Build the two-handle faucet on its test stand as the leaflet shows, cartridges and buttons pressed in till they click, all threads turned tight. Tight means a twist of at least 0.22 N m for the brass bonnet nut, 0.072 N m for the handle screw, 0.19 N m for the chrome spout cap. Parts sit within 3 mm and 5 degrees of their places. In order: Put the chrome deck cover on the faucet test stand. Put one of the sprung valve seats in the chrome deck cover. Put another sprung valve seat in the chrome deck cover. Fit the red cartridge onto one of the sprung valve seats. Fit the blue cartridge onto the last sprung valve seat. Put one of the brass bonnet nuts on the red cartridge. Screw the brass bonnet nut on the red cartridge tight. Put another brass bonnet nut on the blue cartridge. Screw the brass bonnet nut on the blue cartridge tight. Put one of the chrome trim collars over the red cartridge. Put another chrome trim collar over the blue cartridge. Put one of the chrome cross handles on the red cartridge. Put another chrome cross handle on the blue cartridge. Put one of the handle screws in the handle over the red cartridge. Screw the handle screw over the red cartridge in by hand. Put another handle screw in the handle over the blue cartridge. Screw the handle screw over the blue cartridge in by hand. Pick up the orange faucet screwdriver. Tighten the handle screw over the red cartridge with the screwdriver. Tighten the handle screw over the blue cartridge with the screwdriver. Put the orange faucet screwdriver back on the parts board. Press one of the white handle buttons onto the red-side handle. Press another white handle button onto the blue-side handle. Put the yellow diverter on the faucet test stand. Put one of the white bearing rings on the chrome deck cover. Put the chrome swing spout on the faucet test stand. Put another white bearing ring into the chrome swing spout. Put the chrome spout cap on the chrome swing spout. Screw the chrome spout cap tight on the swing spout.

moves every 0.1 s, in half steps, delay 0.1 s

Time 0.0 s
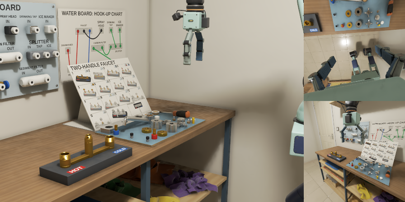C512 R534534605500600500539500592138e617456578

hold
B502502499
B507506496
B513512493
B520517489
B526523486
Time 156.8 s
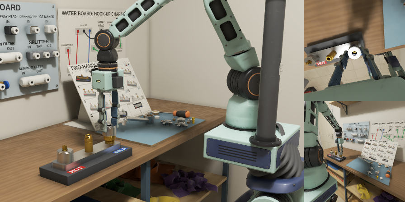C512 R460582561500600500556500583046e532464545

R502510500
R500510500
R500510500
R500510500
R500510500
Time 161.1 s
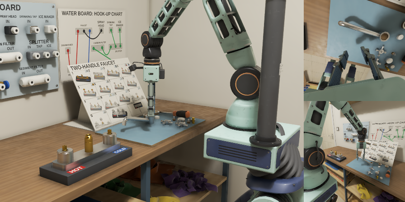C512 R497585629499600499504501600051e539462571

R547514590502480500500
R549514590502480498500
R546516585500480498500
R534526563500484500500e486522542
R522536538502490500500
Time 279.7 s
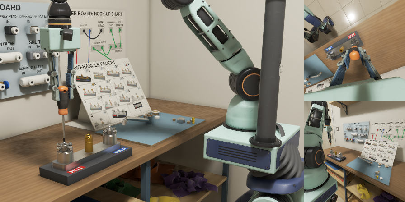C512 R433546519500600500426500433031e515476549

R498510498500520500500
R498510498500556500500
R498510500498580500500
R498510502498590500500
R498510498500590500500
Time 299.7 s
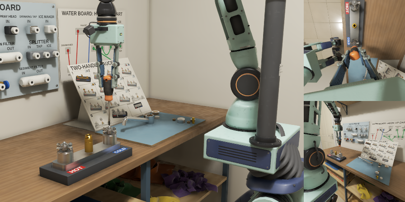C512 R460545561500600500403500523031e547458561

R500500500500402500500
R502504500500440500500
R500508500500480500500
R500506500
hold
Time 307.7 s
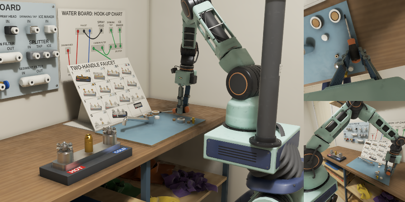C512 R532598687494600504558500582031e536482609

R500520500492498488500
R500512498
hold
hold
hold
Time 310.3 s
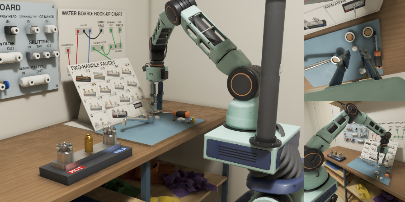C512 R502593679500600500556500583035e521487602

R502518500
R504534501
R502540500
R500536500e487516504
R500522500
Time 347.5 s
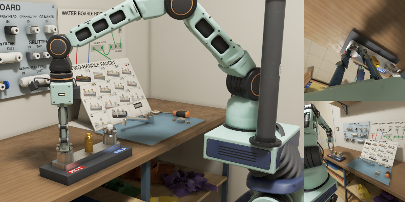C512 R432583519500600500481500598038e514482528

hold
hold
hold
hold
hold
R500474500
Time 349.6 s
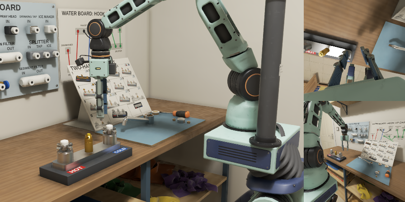C512 R454573580500600499509500600049e527467550

R535514602502514500500
R536516606502516498500
R535514604500514500500
R535514604500514500500
R536514606502514500500
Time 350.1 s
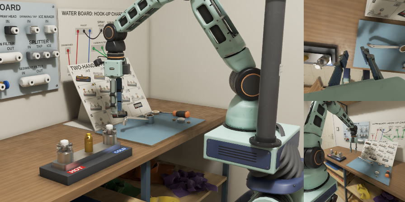C512 R463577608500600499522501597049e526468559

R535514604502514500500
R535514604502514500500e481520541
R537514604500514500500
R537514604500514500500
R537514604502514500500
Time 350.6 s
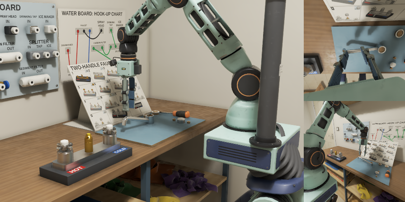C512 R473581637500600499535501594049e521473572

R537514604502514500500
R537514602502514500500
R536514606502514500500
R535514604502514500500e489544565
R537516604502514500500
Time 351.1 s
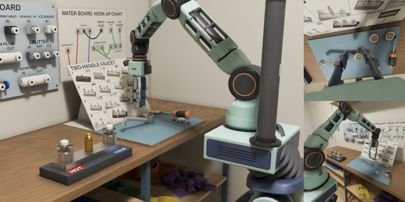C512 R483585665500600499547501588049e518482590

R535518600502514500500
R526526574502512500500
R516534547
R506524521502502500500
hold
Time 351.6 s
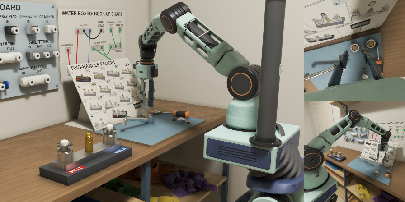C512 R491592685501600500555500583049e518494606

hold
hold
R498518502
R496534501
R496542499
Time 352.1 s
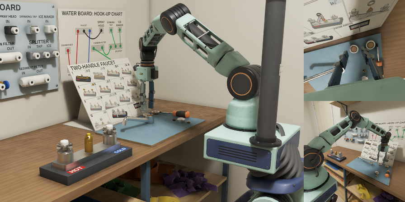C512 R490594686500600500556500583049e517496607

R498536498
R500520498
hold
hold
R500500500500502500486
hold
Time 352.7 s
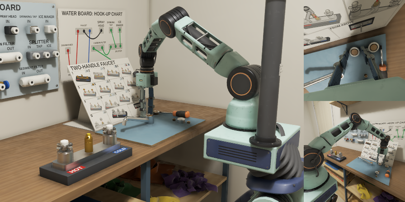C512 R490600685500600500556500583049e516498608

hold
hold
hold
hold
R500484500
R498464498
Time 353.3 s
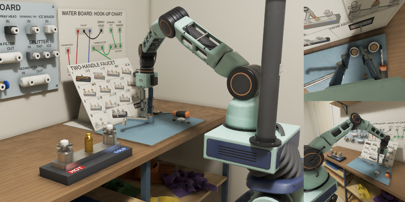C512 R490600685500600500556500583037e516498608

R494444479
R486434455e502454454
R478446427e497448437
R474468406e497448426
R469482397498498500500e499452425
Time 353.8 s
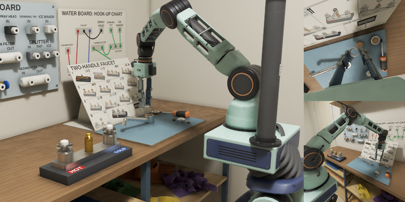C512 R487587676500600500556500583037e517488598

R470484395
R470484395
R469486397
R469486397
R468484395
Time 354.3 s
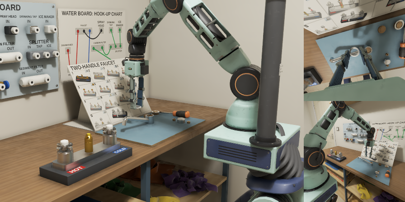C512 R479583648500600500556500583037e519476578

R470484395
R470486395e517480440
R470486395
R470486395
R470484395
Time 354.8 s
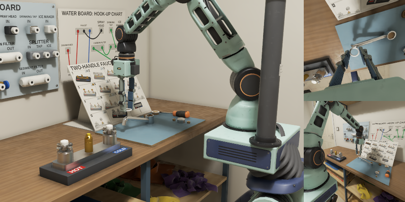C512 R470579619499600500556500583037e524469562

R469484397
R470486395500500500500
R468486393
R468484393
R469486397e507500461
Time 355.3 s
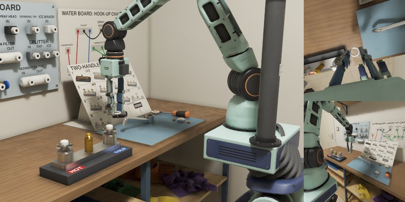C512 R462575590499600500556500583037e530465550

R469486397e503504460
R468486395
R469486397
R470488395
R470494395498498500500
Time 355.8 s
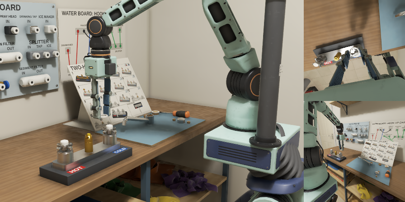C512 R453570562500600500556500583037e531466540

R471504401
R480528431
R488546463
R496534489
R500512498
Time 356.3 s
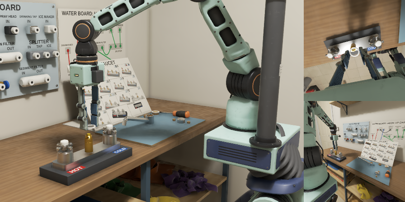C512 R447575540500600500555500583037e527471532

hold
hold
hold
R498500502
R496500501
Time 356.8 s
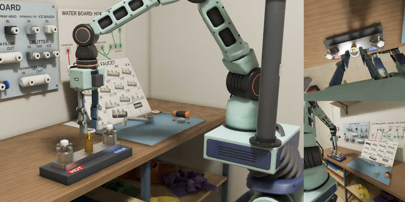C512 R447576540500600499555500583037e527471532

R496502501
R498506500502502500500
R498508500
R500510500500500500500
R500512502
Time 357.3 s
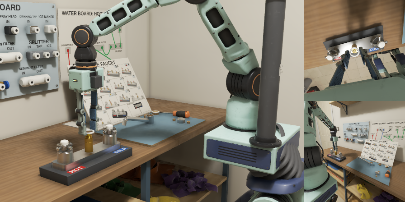C512 R446578540500600500556500583037e526471532

R500512500e495504491
R500510498
R500510498
R500510500
R500510500
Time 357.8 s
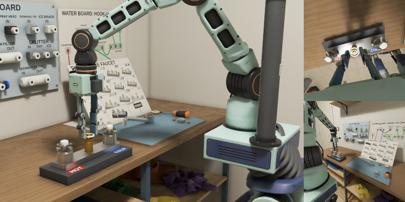C512 R446581540500600500556500583037e525472531

R500510500
R500512500
R500512500
R500512500
R500510500
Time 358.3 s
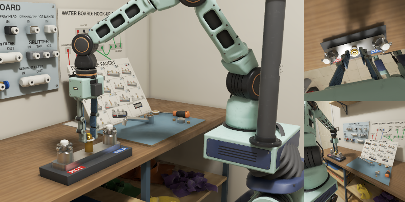C512 R446584540500600500556500583037e524473530

R500510500
R500510500
R500510500
R500510500
R500510500
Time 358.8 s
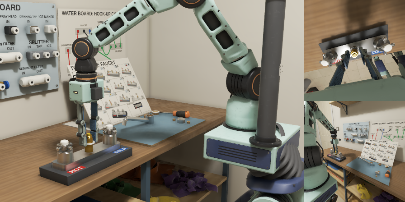C512 R446587540500600500556500583037e522474530

R500512500
R500512500
R500510500
R500510500
R500510500
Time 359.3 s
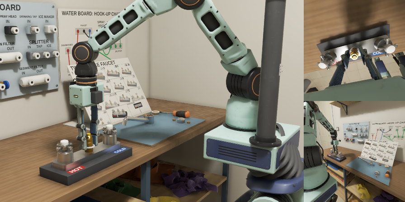C512 R446590540500600500556500583037e521475530

R500510500
R500510500
R500512500
R500510500
R500510500
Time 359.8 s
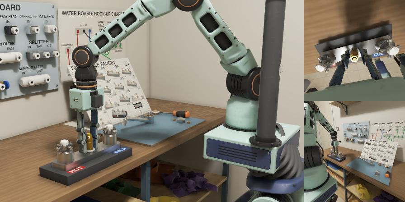C512 R446593540500600500556500583037e520476530

hold
R500500500
hold
hold
hold
hold
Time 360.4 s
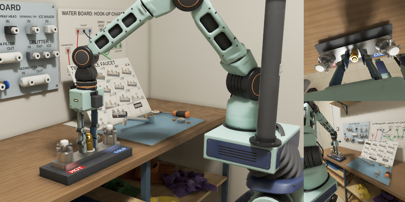C512 R446593540500600500556500583037e520476530

hold
R500500500500500500510
R500498500
R500498500
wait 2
R500474500
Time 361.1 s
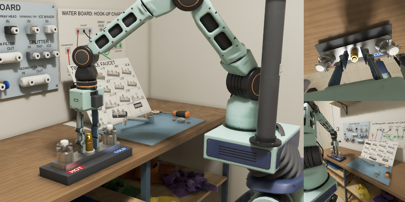C512 R446592540500600500556500583048e520476530

R500448500
R500434500
R500436502500500500480
R504430513500498498500
R510430526500492498500
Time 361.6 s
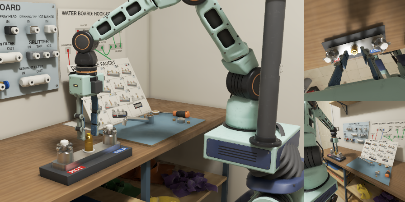C512 R446580540499600500556500583048e525472532

R520454558500476498500
R532486585498462498500
R535506600498456498500
R535512600500456498500e508490538
R537514602500456498500e504492535
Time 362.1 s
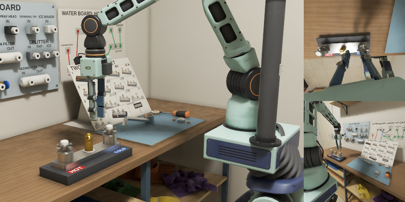C512 R452570558501600499533500594029e531466542

R537514600500458498500
R537514600500458498500
R535512600500458498500
R535512600501458496500
R537514602500456498500
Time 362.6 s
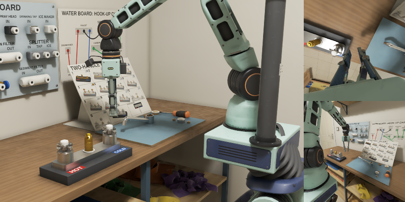C512 R463574585502600499493501600028e532464553

R536514598502458498500
R537514600502458498500
R535514600502458498500e489510537
R535514602502458498500e489510537
R536514598502456498500e490512543
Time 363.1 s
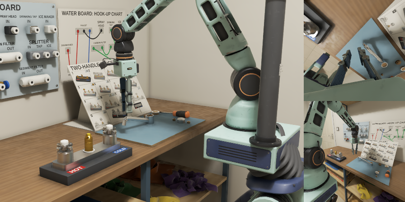C512 R473578613504600501454500589028e530465564

R537514600502456498500e494512548
R537514600502458498500e493514550
R534514595502460500500e495516552
R528526574500468500500
R518534548502480500500
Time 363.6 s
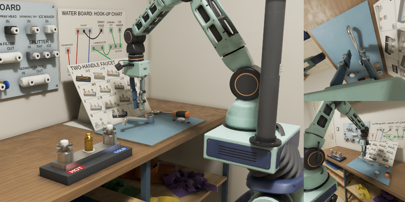C512 R483582640504600504423500564028e528469577

R506524521502490500500
hold
R500498500
hold
R500504500
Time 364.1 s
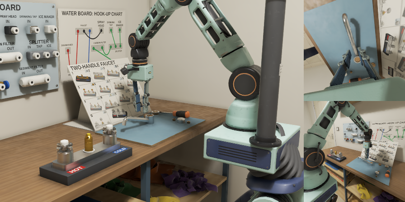C512 R485586646503600505417500556028e527472582

R500516500
R498530500502502500500
R500536500
R500536500
R500534500
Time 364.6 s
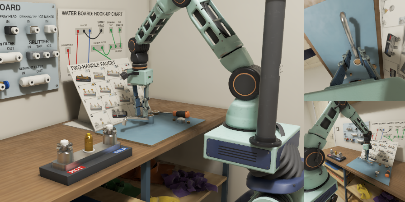C512 R485592646503600505418500557028e525473583

R500530500
R500518500
hold
hold
R500498500500500500472
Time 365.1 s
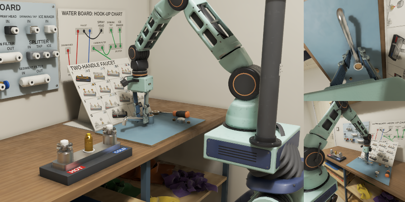C512 R485598646503600505418500557028e523476585

R500500500
hold
hold
hold
hold
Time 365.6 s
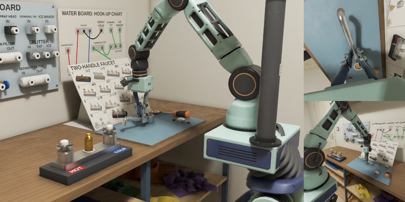C512 R485598646503600506418500557016e523476585

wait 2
R500486500
R498474498
R498466498
R498466498
R498464498
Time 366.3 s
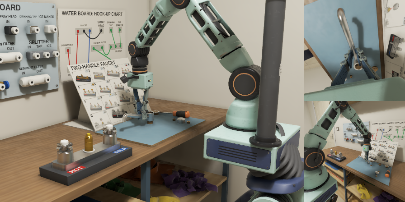C512 R485594646503600506418500557016e524474584

R497464493500498500500
R494458475498490500500
R488454451498480500500e522474465
R483460426498470500500
R479470411498464500500
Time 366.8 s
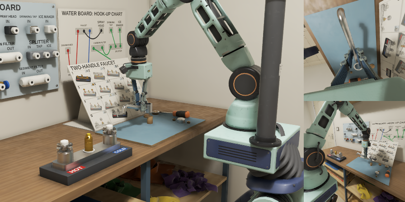C512 R483583640503600505414500551016e529469578

R480476407498462500500
R480476407498462502500
R480474407496464501500
R478474405496462499500
R478474407496464499500
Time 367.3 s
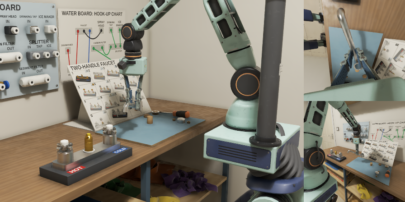C512 R478576615500600505402499518016e539462568

R479474409498464500500
R480474407498462500500
R480476407496462499500
R478476407496464499500
R478474405496462499500
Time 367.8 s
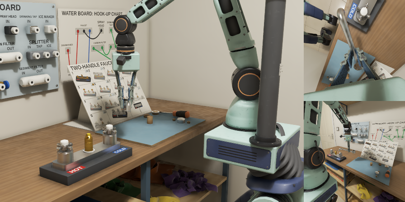C512 R472569590499600504402500482016e545458561

R478474407498462500500
R480474407498462500500
R480476407496464499500
R478474405496464497500
R478476407498462498500
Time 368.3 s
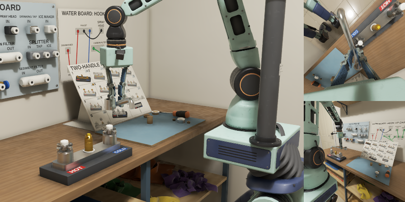C512 R466562564499600502414500449016e547458557

R479478409498462500500e488506478
R481480411496464499500
R482490416496464499500
R484520430498472500500
R489550447498480500500
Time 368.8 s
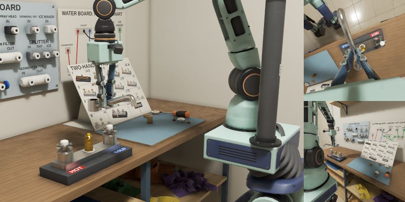C512 R460557539500600500437500422016e542460552

R493564470
R498562489
R500536500
hold
R502498500
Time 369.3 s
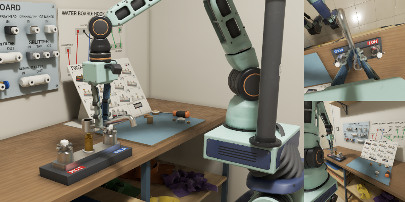C512 R458571532500600500444500417016e535463550

hold
hold
R500500500502496500500
R502504502504494501500
R502508500
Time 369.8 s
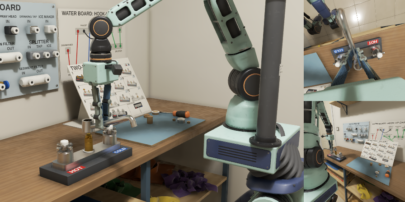C512 R459571532500600500445500416016e535463550

R502510500
R502510500
R500510500
R500510500
R500510500
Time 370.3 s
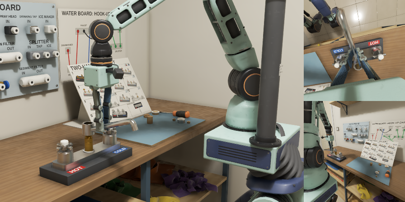C512 R459574532500600501447501415016e535463549

R500508500
R500510500
R502510500
R502508500
R500508500
